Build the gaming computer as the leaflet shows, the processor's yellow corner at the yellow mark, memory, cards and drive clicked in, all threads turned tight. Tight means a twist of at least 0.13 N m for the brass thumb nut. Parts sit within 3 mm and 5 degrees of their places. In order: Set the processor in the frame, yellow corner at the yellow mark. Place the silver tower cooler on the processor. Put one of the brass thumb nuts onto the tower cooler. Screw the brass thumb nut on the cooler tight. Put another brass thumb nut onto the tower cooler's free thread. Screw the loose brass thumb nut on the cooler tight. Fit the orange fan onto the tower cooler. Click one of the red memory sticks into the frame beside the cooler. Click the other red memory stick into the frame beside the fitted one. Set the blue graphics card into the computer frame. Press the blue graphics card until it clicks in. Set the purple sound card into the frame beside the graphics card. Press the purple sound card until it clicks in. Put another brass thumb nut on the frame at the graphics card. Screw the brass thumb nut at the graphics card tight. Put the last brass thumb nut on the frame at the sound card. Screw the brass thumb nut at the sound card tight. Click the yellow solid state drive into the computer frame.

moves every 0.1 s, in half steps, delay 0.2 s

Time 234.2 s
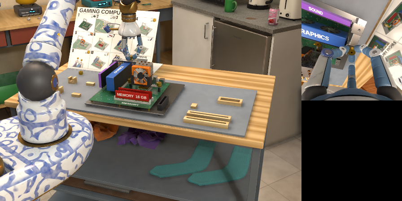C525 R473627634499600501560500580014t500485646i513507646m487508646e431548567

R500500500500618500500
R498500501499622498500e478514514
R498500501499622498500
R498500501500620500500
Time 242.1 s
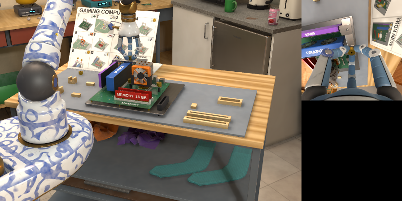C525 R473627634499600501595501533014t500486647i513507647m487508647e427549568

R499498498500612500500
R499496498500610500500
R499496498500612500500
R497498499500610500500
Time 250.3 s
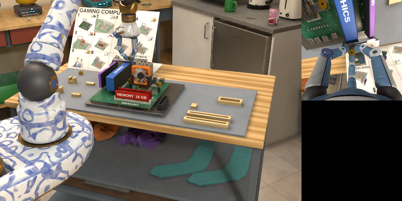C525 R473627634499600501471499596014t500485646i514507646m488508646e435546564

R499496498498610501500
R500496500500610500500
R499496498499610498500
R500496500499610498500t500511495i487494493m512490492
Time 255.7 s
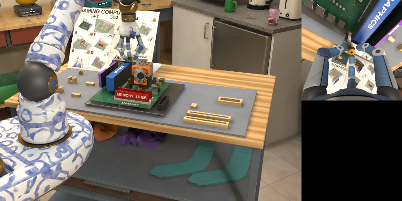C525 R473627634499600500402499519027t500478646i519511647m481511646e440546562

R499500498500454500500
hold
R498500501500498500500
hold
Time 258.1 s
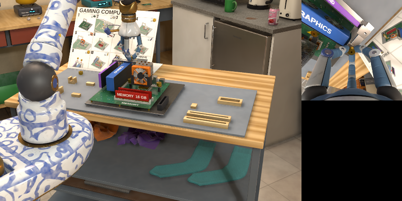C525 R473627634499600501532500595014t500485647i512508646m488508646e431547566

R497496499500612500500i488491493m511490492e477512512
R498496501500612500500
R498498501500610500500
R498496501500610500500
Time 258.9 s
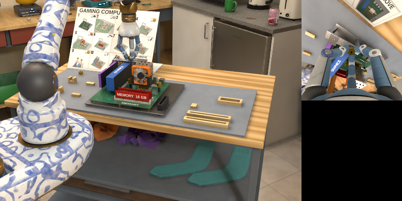C525 R473627634499600500593501463014t500485647i512508646m487507646e424552570

R498496501500612500500
R499496503500610500500
R499496503500604500500
R499496503500566500500
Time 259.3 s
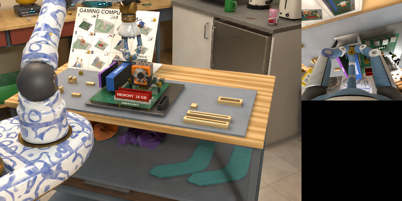C525 R473627634499600501528501404014t500485647i513508647m488508646e420555573

R498496501500526500500
hold
hold
R500500500500500500500
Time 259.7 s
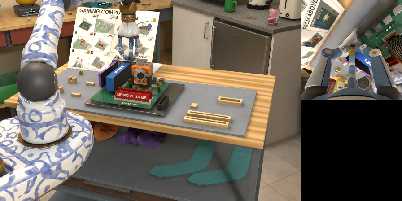C525 R473627634499600501488500401014t500485647i513508647m488508646e419556574

hold
hold
R500498500
R500500500500500500500
Ri489489492m510489493
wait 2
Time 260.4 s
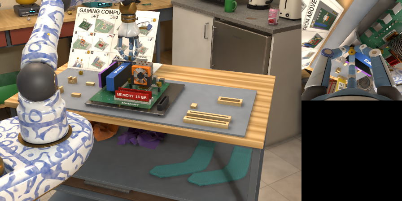C525 R473627634499600501487500401014t500485647i513508647m488508646e419556574

Ri489490494m510491494
Rt500505497i495495497m505495497
Rt500499500i499500500m499500500
Ri501500500m499500500
Rt500499500i501501500m498501500
Rt500498500i502501500
Rt500497500i503501500m497501500
Rt500495500i504502499m496502500
Rm496502500
Rt500498500i502501500
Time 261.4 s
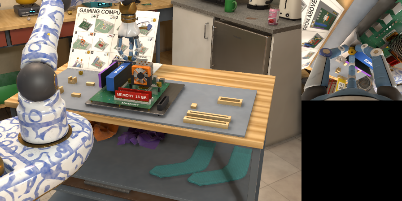C525 R473627634499600501487500401022t500481647i517510647m485509646e419556574

hold
R500498500500470500500m499500500
R500496500500424500500
R500494500500396500500
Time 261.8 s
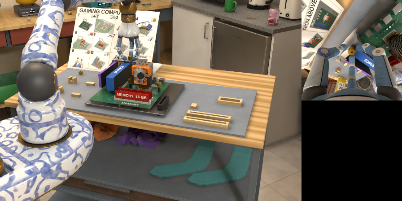C525 R473627634499600501489500401028t500478647i519511647m482511646e419556574

R500496500502390499500
R500498500502390499500
R500498500500388500500e512490492
R500500500500388500500
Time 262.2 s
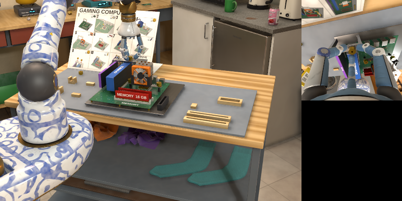C525 R473627634499600501566501425028t500478647i519511647m481511646e423552571

R500500500500390500500
R502498499500390500500
R500500500501388502500
R500500500501388502500
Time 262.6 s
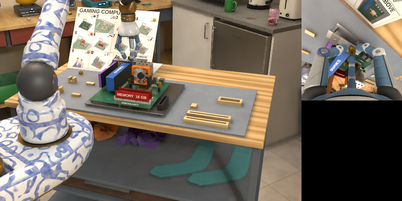C525 R473627634499600501600501497028t500478647i519511647m481511646e426550569

R500500500500388500500e514494493
R500498500500388500500
R500498500500388500500
R502500499500390500500
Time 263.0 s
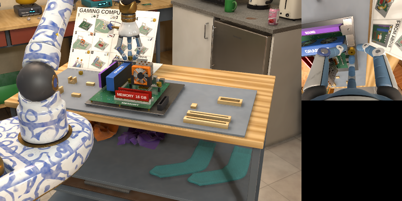C525 R473627634499600501577501564028t500478647i519511647m481511646e429548567

R502500499500390500500
R500500500500390500500
R500500500500390500500
R500500500500390500500e512496494
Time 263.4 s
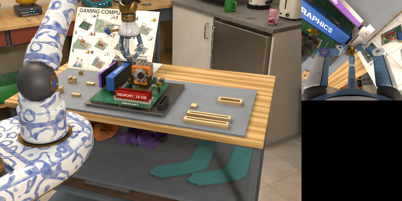C525 R473627634499600500497500600028t500478647i519511647m481511646e434547565

R500500500500390500500
R499500498500390500500
R499500498501390502500
R500498500501388502500
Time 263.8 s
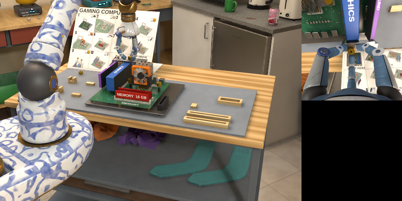C525 R473627634499600500426499567028t500478647i519511647m481511646e437546563

R500498500500388500500
R500500500502388499500
R500500500502390499500
R500500500500416500500e509502495
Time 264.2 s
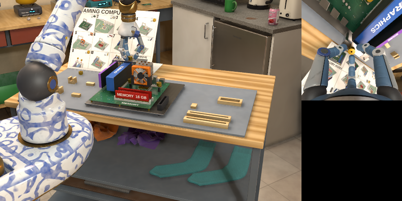C525 R473627634499600501400499492028t500478647i519511647m481511646e442545561

R500500500500462500500
R498500501500490500500
hold
Rt500501500i499500500
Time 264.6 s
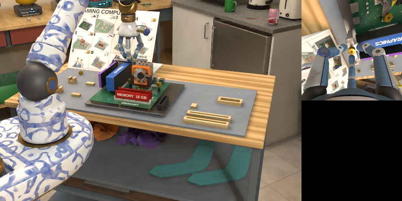C525 R473627634499600501411499455028t500478647i519511647m481511646e443545560

Rt500506500i495497500m504498500
R502500499
Rt500506500i495497500m504498500
Rt500506500i495497500m504497500
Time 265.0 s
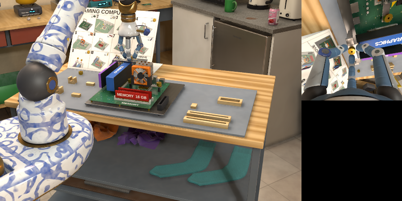C525 R473627634499600501411499455021t500482647i516509647m484510646e443545560

R499500498500532500500t500501500i495497500
R499500498500578500500t500502499i498499499m501499500
R500500500500610500500t500509495i490495494m508495495
R500500500500618500500t500516492i483491489m515491490
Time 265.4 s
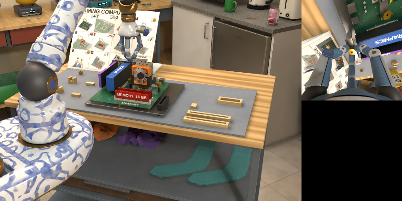C525 R473627634499600501404499471016t500484648i514508648m486508647e443545560

R500500500500620500500t500519490i479489486m519489487
R499498498500620500500t500517491m518489489
R497498499500620500500m518490489e475504513
R498498501500618500500i480488487
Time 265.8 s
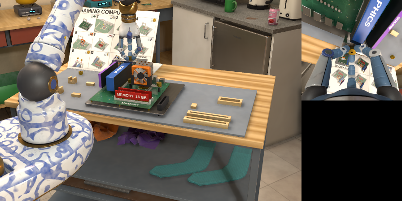C525 R473627634499600501422499562013t500486646i513507646m487507645e438546562

R498498501500620500500
R500498500500620500500
R500498500500620500500
R498496501500620500500
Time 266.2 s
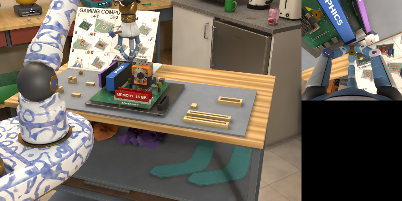C525 R473627634499600501497499600013t500486646i513507646m487507645e434547565

R498496501500618500500e478508514
R500498500500620500500
R500498500500620500500
R500496500500620500500
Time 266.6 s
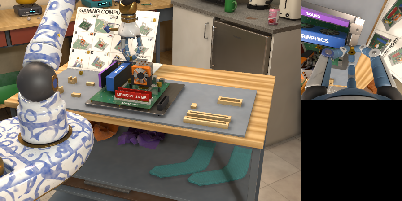C525 R473627634499600500567500575013t500486646i513507646m487507646e430548566

R500496500500608500500
R500496500500588500500e482510509
R500496500500576500500
R500496500500570500500
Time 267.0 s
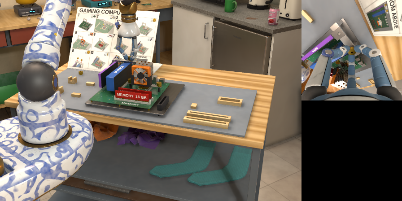C525 R473627634498600501600502496013t500486646i513507646m487507646e426550569

R500496500500570500500
R500496500499568498500
R500496500499568498500
R500496500500570500500
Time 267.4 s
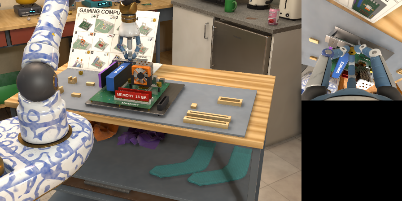C525 R473627634499600501585501447013t500486646i513508646m487507646e424552571

R500496500500570500500i480487487m519491489
R500496500500570500500
R502496499500570500500
R501496497500568500500e487510509
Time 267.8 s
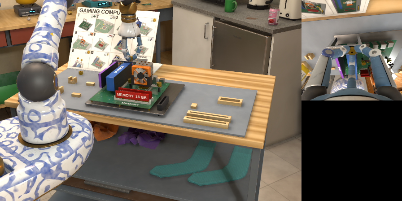C525 R473627634499600501547501412013t500486646i514506647m488509646e422553572

R501496497500570500500i478491487m516487489
R499496498500570500500
R499496498500552500500t500514493i480497490m511485491
R499496498498524501500t500515492i477497488m512483489
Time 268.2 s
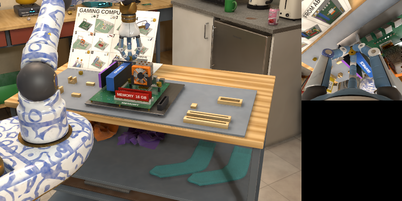C525 R473627634499600501505501400013t500487646i514502646m490512646e420555573

Rt500513493i479499490m510483491
Rt500515492i477499488m511481489
Rt501516491i476499487m512480488
R499496498500514500500i475499487
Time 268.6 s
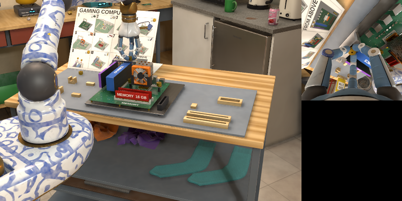C525 R473627634498600501488500401013t500487646i514502646m490511646e420556574

R497496499500536500500i475499487m512480488
R496496497500550500500t501516492i475500488m512479488
R496496497500554500500
R497496499500540500500t501516492i474501487m512478488
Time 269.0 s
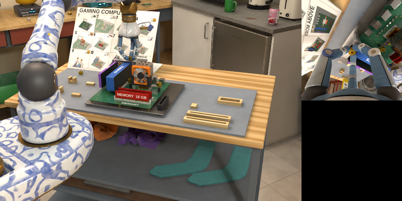C525 R473627634498600501472500404013t500487646i514503646m489511646e419556574

R497496499500520500500
Rt501516492i473503487m511476488
hold
R499498498500500500500
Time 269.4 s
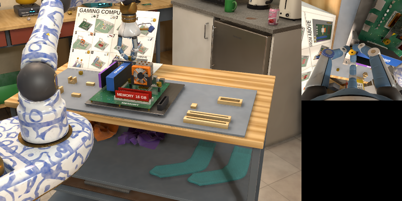C525 R473627634499600501451500413013t500487646i514502646m489511646e418557575

hold
Rt501516491i473504487m511475487
Rt501516491
Rt501516491
R499498498500500500500t501516491
Rt501516492
Rt501516492
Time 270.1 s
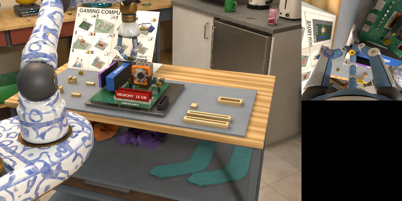C525 R473627634499600501452501412013t500487646i514502646m489511646e418557575

Rt501516492
Rt501510495i482501492m509484492
Rt500503499i496501499m502496499
Rt500499500i500501500m499500500
Rt500499500i501501500m498500500
R500500500t500499500i501502500m498500500
Rt500498499i501502499m498501499
Rt500494499i504506500m494502500
Ri504507500m493500501
Rt500496500i502506500m495499501
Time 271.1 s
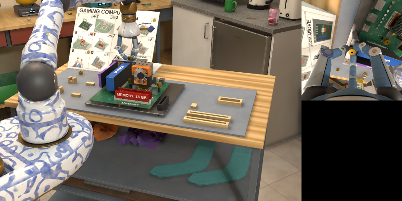C525 R473627634499600501452501412019t500484647i517503646m487513646e418557575

Rm499498500
Rm500498500
hold
hold
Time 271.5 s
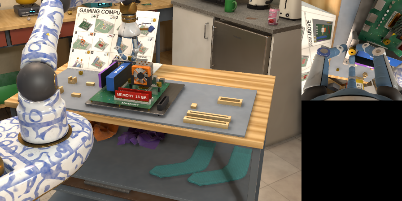C525 R473627634499600501452501413028t500478646i519510646m481512647e418557575

R499488498
R497476499498502501500
R497468499
R500470500
R502482499
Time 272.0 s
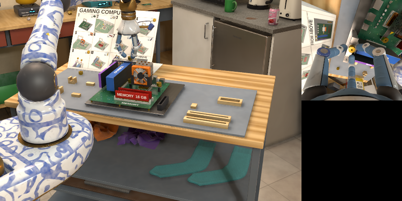C525 R473624634499600501451500413028t500478646i519510646m481511647e419557574

hold
hold
R488490504500478500500t500498500i501502500m498501500
R480484508500452500500
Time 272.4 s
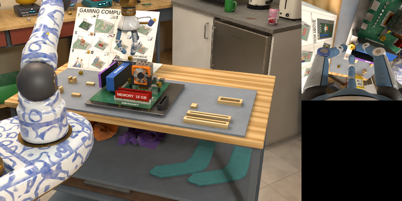C525 R473621634499600501451500413028t500478646i519510646m481511647e419556574

R470486511502426499500
R465494516502410499500
R461498516500402500500
R460500518500402500500e489494497
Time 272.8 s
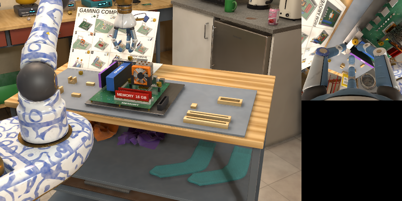C525 R468618636499600501489501401032t500476646i520512646m479512647e418553572

R460500518500402500500e489496497
R459500517500402500500e493494495
R461498516501400502500e495492494
R462498517501400502500
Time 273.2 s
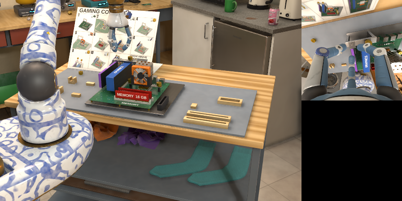C525 R459618640499600500565501424032t500476646i520512646m479512647e416551571

R460500518500400500500
R460500518500402500500
R459500517500400500500
R461500516501402502500
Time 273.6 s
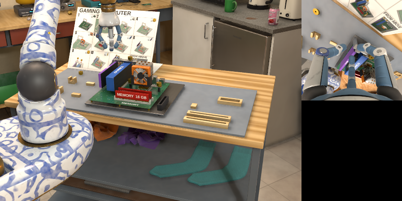C525 R450618644499600500599501487032t500476646i520512646m479512647e416550570

R462500517501400502500
R462498517500402500500
R459500517500400500500
R459500517500400500500
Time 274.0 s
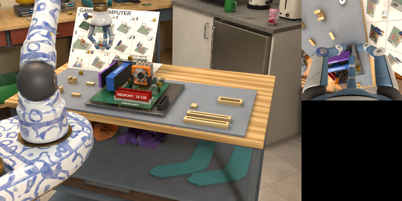C525 R442618647499600500583501556032t500476646i520512646m479512647e416550570

R462500517500402500500e496508505
R462498517501402502500e494510505
R459500517501400502500
R461502516500400500500
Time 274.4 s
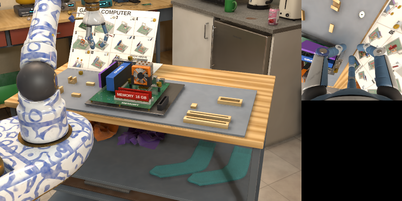C525 R434618650499600500533500594032t500476646i520512646m479512647e415551571

R462506517500400500500
R460510518500400500500
R459514516500400500500
R459524517500400500500
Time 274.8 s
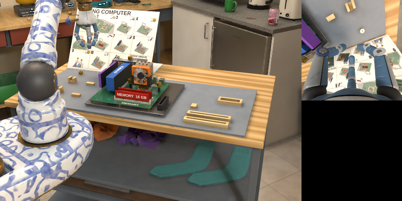C525 R425619654499600500454499589032t500476646i520512646m479512647e415555573

R462542517500404500500
R465560516502412499500
R476576510502440499500
R488584504500468500500
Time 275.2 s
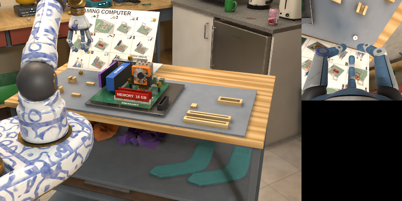C525 R416628658499600500407499538032t500476646i520512646m479512647e414559576

R496578502
R500564500
R500536500
hold
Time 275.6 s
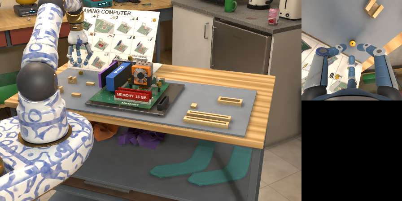C525 R415644658499600500403499524032t500476646i520512646m479512647e414564578

R500500500
hold
R499500498
R498512496e493500499
